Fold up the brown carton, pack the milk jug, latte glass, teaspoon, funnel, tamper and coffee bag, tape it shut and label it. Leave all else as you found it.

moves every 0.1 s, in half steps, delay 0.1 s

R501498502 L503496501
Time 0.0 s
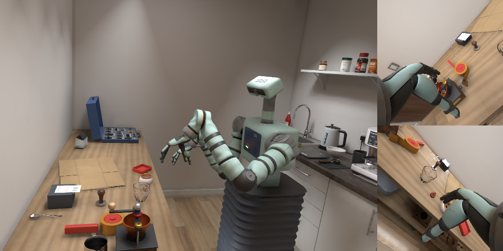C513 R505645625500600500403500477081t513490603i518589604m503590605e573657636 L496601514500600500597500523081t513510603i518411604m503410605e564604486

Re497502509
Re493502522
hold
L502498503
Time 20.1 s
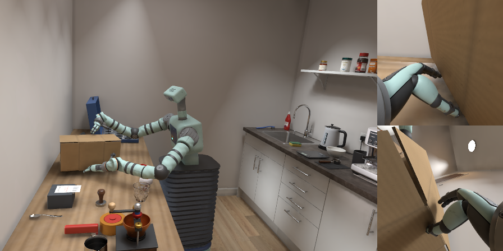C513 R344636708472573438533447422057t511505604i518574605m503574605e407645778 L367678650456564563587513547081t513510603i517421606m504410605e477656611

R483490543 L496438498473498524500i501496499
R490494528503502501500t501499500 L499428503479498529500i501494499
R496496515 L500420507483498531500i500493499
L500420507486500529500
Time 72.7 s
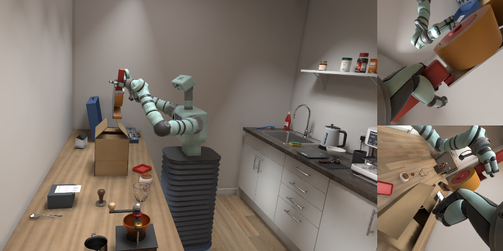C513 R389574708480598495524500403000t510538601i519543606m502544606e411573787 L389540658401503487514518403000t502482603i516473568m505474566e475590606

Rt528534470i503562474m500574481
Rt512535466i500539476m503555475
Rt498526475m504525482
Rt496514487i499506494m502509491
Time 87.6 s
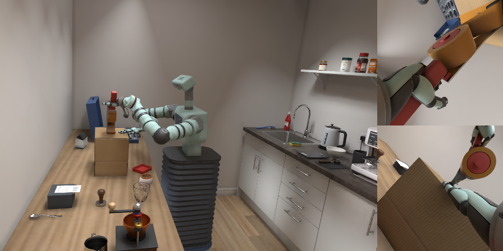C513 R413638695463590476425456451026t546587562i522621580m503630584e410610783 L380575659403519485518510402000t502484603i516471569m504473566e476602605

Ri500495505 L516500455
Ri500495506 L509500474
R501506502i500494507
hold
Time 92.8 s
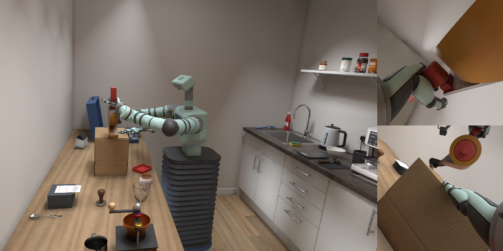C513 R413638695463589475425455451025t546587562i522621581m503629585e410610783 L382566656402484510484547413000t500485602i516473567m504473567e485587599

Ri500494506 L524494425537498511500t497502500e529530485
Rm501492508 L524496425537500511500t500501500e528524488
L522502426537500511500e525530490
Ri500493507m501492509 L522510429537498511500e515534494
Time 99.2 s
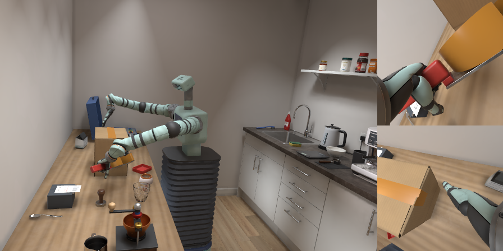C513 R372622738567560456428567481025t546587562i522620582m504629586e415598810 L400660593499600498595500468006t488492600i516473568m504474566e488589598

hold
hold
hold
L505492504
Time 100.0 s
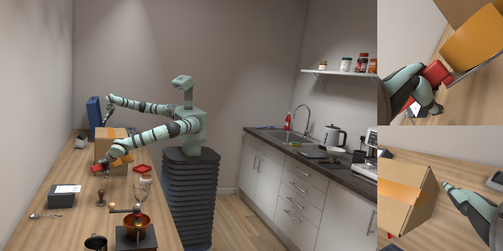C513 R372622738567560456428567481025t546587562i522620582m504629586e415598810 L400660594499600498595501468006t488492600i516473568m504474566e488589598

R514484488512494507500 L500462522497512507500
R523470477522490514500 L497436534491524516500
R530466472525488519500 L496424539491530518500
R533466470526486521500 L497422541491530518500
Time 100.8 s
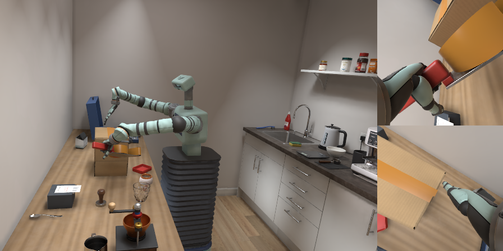C513 R382612727551586489414549486025t546587562i522620582m504629586e412583801 L396633608471595487574514435006t488492600i516473568m504474566e496579596

R538484464515484529500 L497426541489526520500
R540496463512484528500 L495424542490526521500
R540506463509486528500 L493420543489524520500
R540514463506486530500 L494416548488522518500e491476508
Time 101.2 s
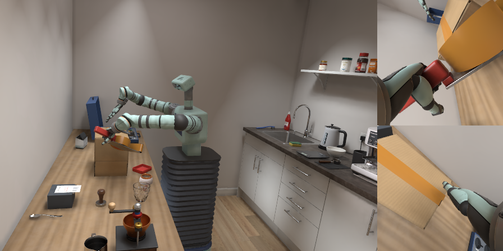C513 R389611720533594501408533481025t546587562i522620582m504629586e411581796 L394619615455588485560517422006t488492600i516473568m504474566e498578596

R541518465504484531500 L491414554489522520500
R541518467501484530500 L490414560489522520500
R538518467499486530500 L488420564488524521500
R538520467494486531500e493524476 L486428568489524522500
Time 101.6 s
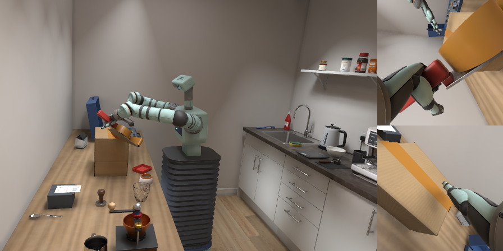C513 R397615712509599506405511470025t546587562i522620582m504629586e410582791 L390601627439578485542516411006t488492600i516473568m504474566e497573597

R539520468492484530500e493534476 L485434571487522523500
R539518468490482528500 L487440570487522523500
R539520468488484528500 L487444570487522523500
R538520471485484527500 L487446570487522523500e465490519
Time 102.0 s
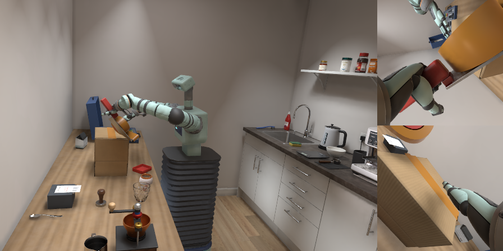C513 R405621703483598497411483458025t546587562i522620582m504629586e408589784 L385585644421561490521511403006t488492600i516473568m504474566e490571601

R535522473483482524500 L485448571486520526500e466488521
R534524475481484522500 L486448572486520526500
R528530481482486520500 L486452572486520526500
R521532485486488515500 L484456572486520526500
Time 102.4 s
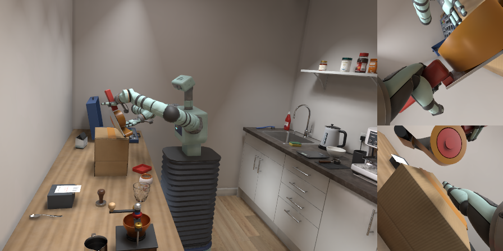C513 R411627696467593481421462451025t546587562i522620582m504629586e408600781 L381574659409542497504502400006t488492600i516473568m505474566e483569605

R514536493491494508500 L483464575486520526500
R506536498497498502500 L483474575486518526500
R503532501 L486484568488516525500e463502528
R502528503 L489490558490514521500e466504525
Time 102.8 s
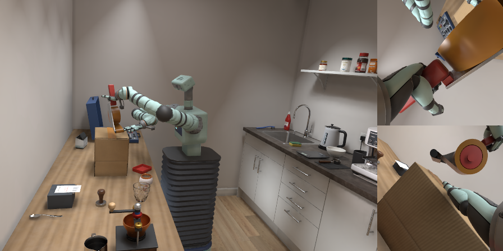C513 R413634695465591477424458450025t546587562i522620582m504629586e409607782 L376569674403525506492492401006t488492600i516473568m505474566e476570609

R504518502 L493494543493510515500e475512517
R504510502i500501499 L499496527497506509500e481514511
R503508501 L502496513498502504500
hold
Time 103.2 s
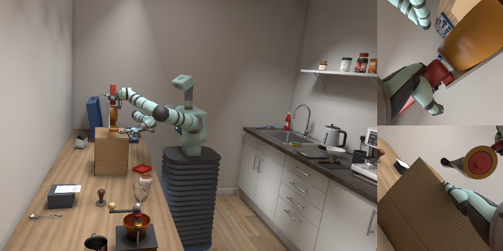C513 R413638695464590476424457451027t546588562i522623578m504631582e410610782 L374568682402515511487486402006t488492600i516473568m505474566e471571613

Ri501498502m500497504
Rt500500501m500496505 L503496501499500498500
Ri501497503 L501498502499502498500
Ri501496504m500495506 L503510508503514498500
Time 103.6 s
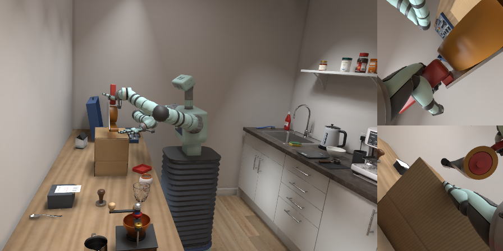C513 R413638695464590476424456451027t546588562i523623578m504632582e410610782 L374568682402515512486485402006t488492600i516473568m505474566e470572613

Rt500499502m500494507 L503520512508524497500
R503504501i500495506 L502524511508520497500
Rt501499502i500494506m500493508 L503522505503512498500
R503506501t501499501i500494507 L504516502504504499500
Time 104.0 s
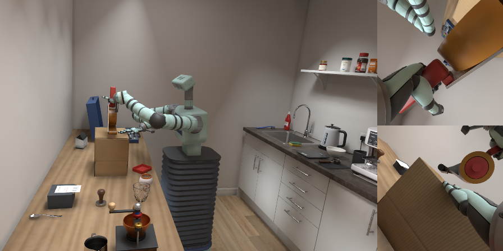C513 R413638695464590475425456451027t547587562i523622579m504631583e410610782 L374574684405516526472490404006t488492600i516473568m505474566e467584613

Rt499499501m499492508 L504510502508500502500
R503508501m499492509 L503502501519500506500
Rt500499501i500495505 L502496499528500510500
R501510502t500500501i501495506m500492509 L502494496531500510500
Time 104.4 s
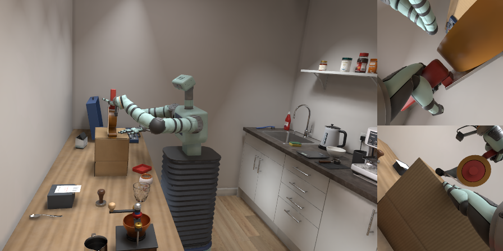C513 R413638695463589475425455451027t546587562i522622579m503631583e410610782 L374575684404509528472500404006t488492600i516473567m505474566e467589612

Rt501499501i501495506m500491509 L503494498533500509500e498570504
Rt500500501i501493508 L502494496534500511500
R501510502t500499501i500494507m500491510 L501494497531500510500e496578519
Ri500493508m500490510 L502496499520500508500e497550517
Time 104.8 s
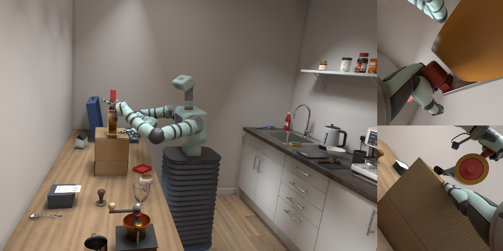C513 R413638695463589475425455451027t547587562i523622579m504631583e410611782 L375574683404494528472523407006t488492600i515474567m504473566e467607614

Rm500490511 Lt498501499
Ri500492508m500489511 L501500502
hold
Ri500492508 Lt501500501
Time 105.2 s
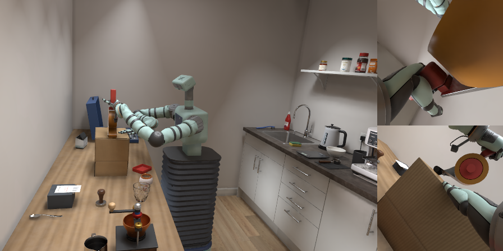C513 R413638695462589475425455451027t547587563i523621580m504630584e410611782 L375574683404492527471524407007t486493599i515474567m504473567e467609614

Rt498500501i500492509m499489511 L501496497504500502500t500500501
L503494493505498504500
Rm499488511 L504496492505496504500
L505498489505498504500
Rm500488512 L505498487505498504500
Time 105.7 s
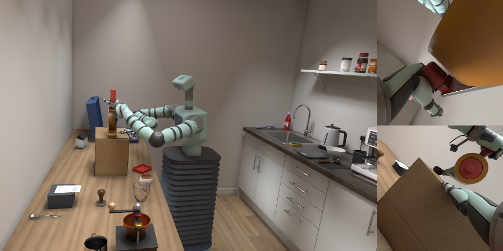C513 R413638695462589475425454451026t546587563i523621580m504630585e410611782 L375573681404490525473525407008t485494599i515474567m504473567e468610613

Rt499501501 L504498485
Ri500492508 L506500484504500502500
Rt499500500 L506500484
Rm499487512 L505500489504502502500
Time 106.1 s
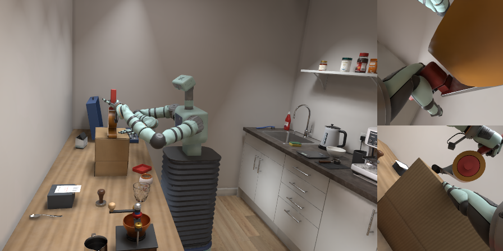C513 R413638695462589474426454451026t547587563i523621581m504630585e410611782 L376573678404489524474526407008t485494599i515474567m504473567e469611612

Ri500491509
L501500502504500502500
Ri500491509 L499500503
L502496496507500503500
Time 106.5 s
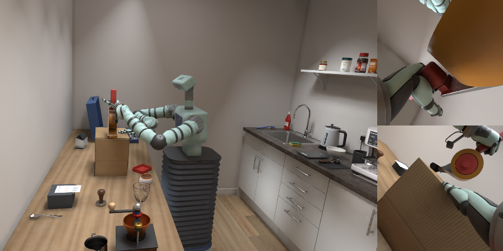C513 R413638695462589475426454451026t546587562i523621581m504629585e410611782 L377573676404488525473526407008t485494599i515474567m504473567e470612612

L511478466513500505500
Ri500490509m500487512 L518460434521498510500
L522462422528498512500
Rt499501500 L525472423532500512500t498501499
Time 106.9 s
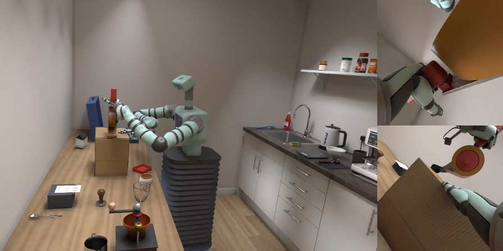C513 R413638695462589474426454451026t547587563i522621581m504629585e410611783 L380567666404481522472535410007t486493599i515474567m504473566e473620612

Rt498501500i500490509 L524482425534500511500t497502499
Rt496501500i500490510m500487512 L524490425534500511500t496502498e506578547
Rt496501500 L524494425535500512500e497578560
Rt496501500 L522496426537498511500t498501499e498562557
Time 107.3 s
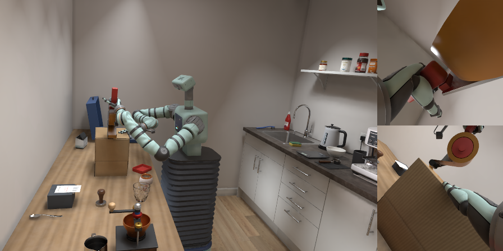C513 R413638695462589474426454452025t545588562i522620581m504629585e410611782 L386564649406469516468553421009t482495598i515474567m504473566e475636620

L521500428537498511500e495552557
L522504429537500511500e491546564
Ri500491509 L520518433537500511500e491542569
Rt498501500 L519530439536500510500e493536571
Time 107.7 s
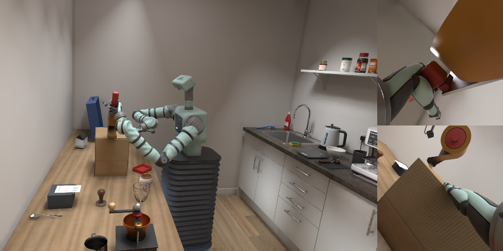C513 R413638695462589474426454452024t543588562i522620581m504629586e410611782 L391566632410457506463569438010t480496597i515474566m504473566e474646633

L520534440536500510500e491530569
Rt498501500 L519536439537500511500e495522557
L517536440537498511500t498501499e497516546
L518538442537498511500t496502498e497514541
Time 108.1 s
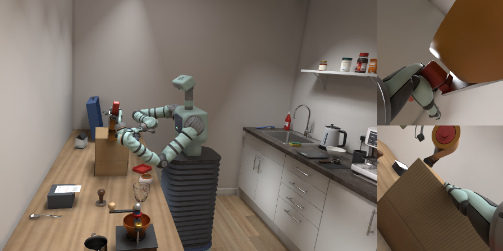C513 R413638695462589474426454452023t542589562i522621581m504629586e410611782 L396574617414450494457580457010t480497597i515474566m504473566e474652645

Rt499500500 L515548448537500511500t496502497e498514543
L512558458537500511500
Ri500490509 L508552473528500510500
L504538488521500505500
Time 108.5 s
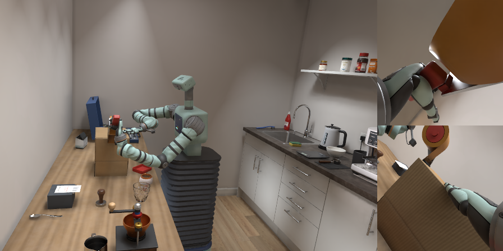C513 R413638695462589474426454452023t541589562i522621581m504629586e410611782 L400587605418446480450584478014t476500594i515474566m504473566e474655653

Rm500487512 L501518497514500503500
L500502500
Rt499500501
Ri500490510
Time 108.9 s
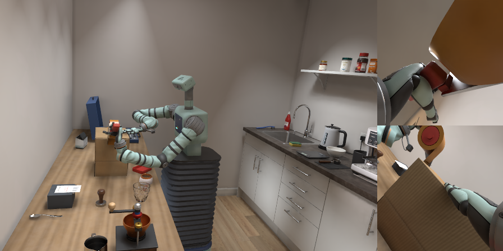C513 R413638695462589474426454452023t541589562i523620581m504629586e410611782 L400591604419446477449584484013t476499594i515474566m504473566e474655655

L499494503503500501500
hold
Rt500499500 L497494507504500502500
Ri500490509 L497492517507500503500
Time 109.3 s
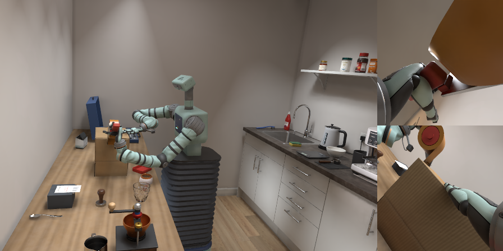C513 R413638695462589474426454452023t541589562i523620581m504629586e410611782 L400590604420445476448584484013t476499594i515474566m504473566e473655656

L496492522513498505500
L493494522520498508500
Rt501500501 L494496516519500506500
L497496509
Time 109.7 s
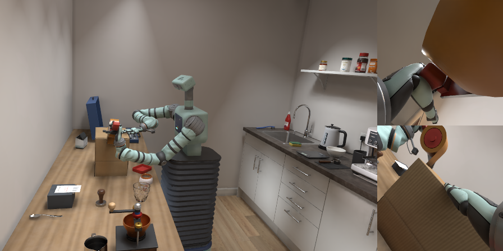C513 R413638695462589474425454452023t541588562i522620581m503629586e410611782 L399590608422444471444582491016t475501593i515474567m504472568e471654663

Ri501490510 Lt500497501
Rt499500500
hold
Ri501491509 L496500512507498500500
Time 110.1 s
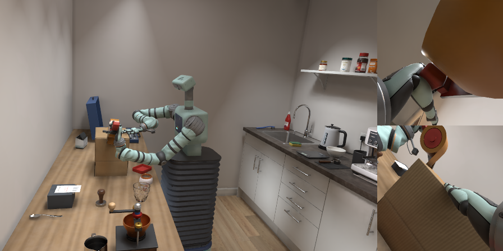C513 R413638695462589474425454452023t540589563i522620582m503629586e410611782 L399590608422444472444582490016t475502593i515474567m504472568e471654663

Rm502488512 L495510521501496497500t501495501m500501491e507506507
Ri502491509 L492510530494494495500e513510501
L489500537488494493500e509508499
Rm502489511 L486486546484496494500e509506492
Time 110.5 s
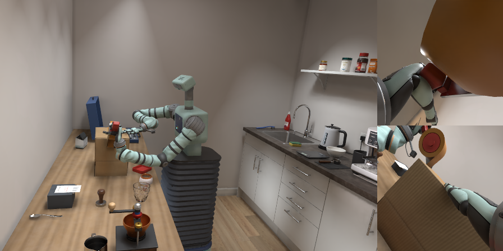C513 R413638695461589474425454452024t540589562i522621582m503629586e410611783 L398592613420445476449583479016t475501592i516474567m504472568e475656660

L483474553481496494500e507504485
Ri502491508 L482464558478498493500e498498489
Rm502488511 L482462558477500491500e494494492
L487468545485498493500e493494497
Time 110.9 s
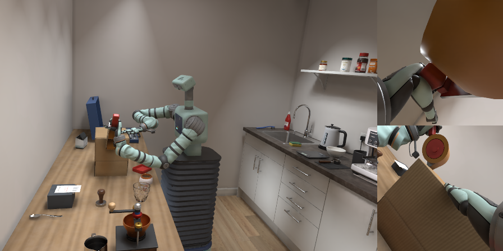C513 R413638695462589474425454452024t540589562i522621581m503629586e410611783 L394587623417446487454580462014t475500593i516474567m504472568e476657654

Ri502491509 L493482525499498498500e494496509
Rm502488511 L498492511e493498515
Rm502487511 Le494500519
hold
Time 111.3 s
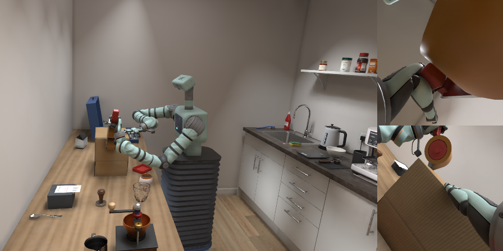C513 R413638695462589474425454452024t541589562i522621581m503629586e410611783 L393585627415448491456578456014t475499593i516474567m504472568e476656651

R499492503 L503484491502498499500
R498452504m502487512 L511466463488500493500
R492430503508502490500t503500500m501488510e489440495 L516458453485506489500e504474425
R485432506514508488500t504500500i499503497m499500500 L516462460490516482500t499500500e502472436
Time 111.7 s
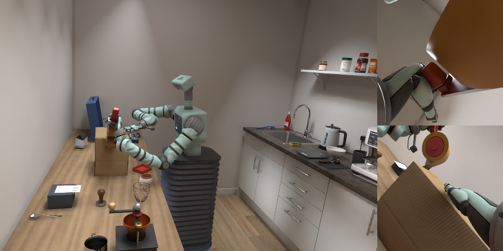C513 R411630695465591477423458451013t541589563i524612590m505617596e409604782 L394580621412452498459576449012t475498593i515474567m504473567e478653640

R474448511518512483500t505499500i499506494m499507494 L514478471497522478500e504474449
R462464516517514479500i499507493m499509492 L511500480497524475500e508482458
R454474522517516476500i499505495m499508493 L505518487498522472500e511488463
R453478523516518474500 L503532486499520470500t501498500e518490463
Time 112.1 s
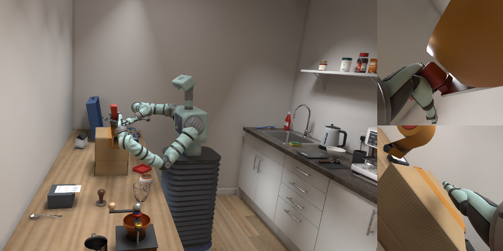C513 R404622698478597493413477456022t546588563i523619583m504625589e408592782 L396580615406469516465581453014t474500593i515474567m504473567e480649630

R453478523515516473500m499503497 L503540483499520470500e521490464
R453478523512516472500m500502498 L505544482497518468500e517490469
R454478524510516472500t501500500 L506544484497516468500e517488469
R454476529507516471500 L505542487499514467500e523486463
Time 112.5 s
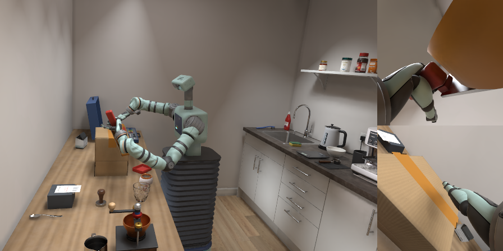C513 R393617703500600505406502466025t546587563i522621581m504629586e409586783 L397592612405492529479587455012t475498593i515474567m504473567e485647623

R454476532503516469500 L505542487500512464500e526484460
R455478533501516470500 L504542485498510462500t499500500
R457476537497514471500t499500500 L504542485500506461500t498500498
R459476540494514470500 L504544485503504462500t497500498
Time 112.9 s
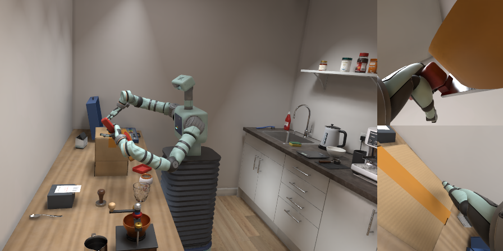C513 R384613709522597505406523476025t548587562i522621581m504629586e409583784 L397602608408514536496590456012t474498592i515474567m504473567e490645617

R463478545492514471500t500500501 L504544488503502462500t497500498
R468484549490514471500t499501500 L504544488501500463500
R472496551488514472500 L504544488503496462500
R476506553486514473500t501500500 L503546486503494462500
